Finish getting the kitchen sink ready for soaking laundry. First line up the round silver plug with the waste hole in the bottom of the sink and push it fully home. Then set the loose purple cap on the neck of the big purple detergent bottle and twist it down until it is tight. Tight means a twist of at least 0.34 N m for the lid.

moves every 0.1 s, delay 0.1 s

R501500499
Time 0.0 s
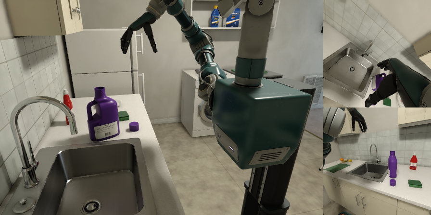C522 R478525459500600501402500480096t515488623i521606624m504606625r487607622l472604602e548526511

hold
Ri501500500r500489501l500498501
R501499498i502500500m501500500r500458494l502476507
Ri502500500m502500500r502437467l506446496
Rm502500500r503451448l507440468
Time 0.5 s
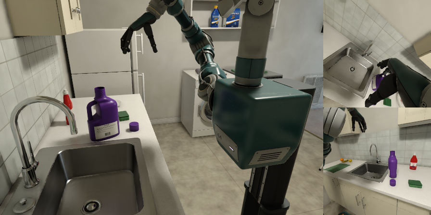C522 R479525459500600501402500480096t515488623i523605624m505606625r488561612l474575609e548526511

Rl505463455
Rl501490466
Rl500500486
Rr500500495l500501494
R500501499
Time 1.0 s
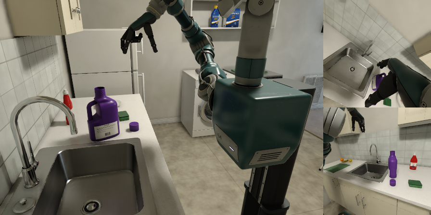C522 R479525459500600501402500480096t515488623i523606624m506606625r490540569l478538562e548526511

R500506499e499510501
R501513499e499517501
R501519498e499522501
R501523498e498527502
R500527498e497530503
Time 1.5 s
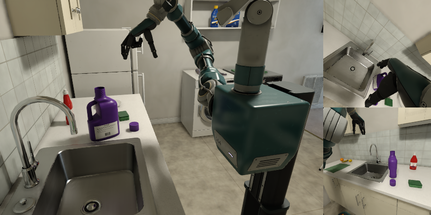C522 R479533459500600501402500480096t515488623i523606624m506606625r490540566l479539560e548534511

R500524499e498528502
R501522499e499526502
R502520498e499523501
R501520498e499523501
R501520499e499524501
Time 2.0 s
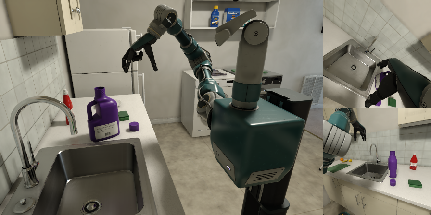C522 R479545459500600501402500480096t515488623i523606624m506606625r490540566l479539560e548546511

R501520499e499524501
R501519499e499523501
R500519498e498523501
R500519498e498523501
R501519499e499523501
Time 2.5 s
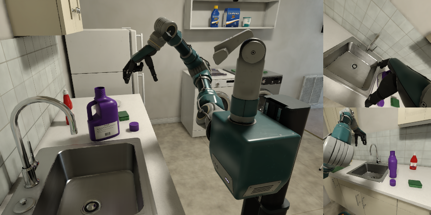C522 R478556459500600501402500480096t515488623i523606624m506606625r490540566l479539560e547557511

R501519499e500523501
R501516499e501520499
R501511498e501514499
hold
R500500499
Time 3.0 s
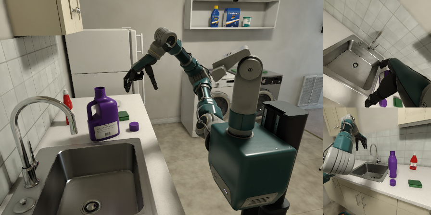C522 R479563459500600501402500480096t515488623i523606624m506606625r490540566l479539560e548564511

hold
hold
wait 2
R500501499
R499503500499501500500
R498505502497502499500
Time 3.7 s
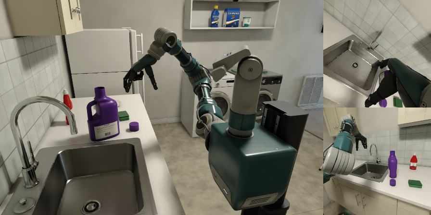C522 R478563459500600501402500480096t515488623i523606624m506606625r490540566l479539560e548565511

R496508504495503498500e496515505
R494511506494504498500e495518506
R492514505493505498500e493520506
R490517504492506497500e490524507
R488520502491506496500e487526506
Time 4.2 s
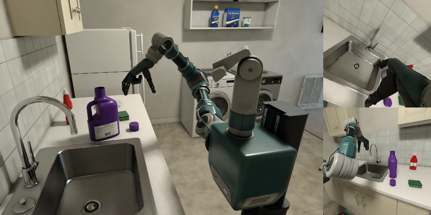C522 R475569462503599489401502487096t515488623i523606624m506606625r490540566l479539560e545573514

R485522499490505495500
R483524495490505494500
R482525490490505494500e477529502
R481526484491504494500e470530500
R479525477492503494500e468525497
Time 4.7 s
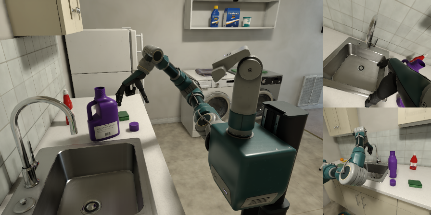C522 R467582460510595470401509495096t515488623i523606624m506606625r490540566l479539560e533588515

R479524471494502493500e468519494
R480523465496501493500
R481521460497500494500
R483518456499500495500e462507484
R486515453501500496500
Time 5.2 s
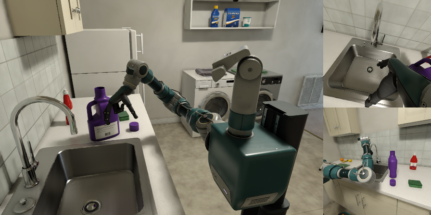C522 R456594442521590461402521496096t515488623i523606624m506606625r490540566l479539560e510599508

R490512451503500497500e467488482
R492512450506500498500
R494508453508501500500
R496508455509501501500
R498507459510501503500
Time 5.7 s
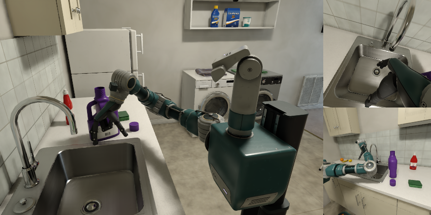C522 R450600418525592470403526499096t515488623i523606624m506606625r490540566l479539560e488596493

R500506464510502504500
R500505469511502505500
R500505474512503507500e501439491
R499504479511504508500e519408501
R499502486511505509500e519418496
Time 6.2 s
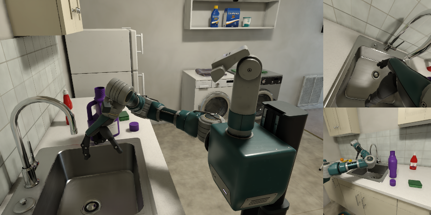C522 R448604401517598488402517506096t515488623i523606624m506606625r490540566l479539560e480580482

R497502489511506509500e510442485
R496500491509505508500e503466483
R496500494507504507500e501478486
R497499497507503507500e503481488
R499498498506502506500e503485490
